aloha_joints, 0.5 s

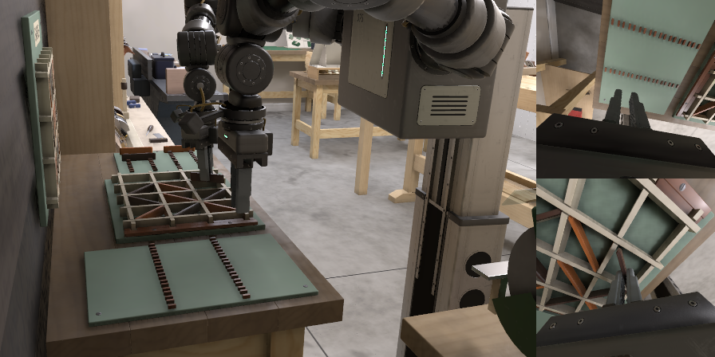R joints 94 25 -110 114 -68 1 35, 443 -159 47, -7 6 -100, -61 -79 0, 6. L joints 111 41 -115 126 -72 7 0, 435 273 135, 0 0 -100, 12 -99 0, 15. Torso joints 793. Camera 574 1086 437, -21 -93 -30, -98 21 4
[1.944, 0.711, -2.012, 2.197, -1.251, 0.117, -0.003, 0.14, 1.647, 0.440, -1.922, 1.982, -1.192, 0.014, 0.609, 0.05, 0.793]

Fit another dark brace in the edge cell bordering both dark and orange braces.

[1.944, 0.711, -2.012, 2.197, -1.251, 0.117, -0.003, 0.14, 1.614, 0.409, -1.949, 1.985, -1.199, -0.083, 0.645, 0.00, 0.793]
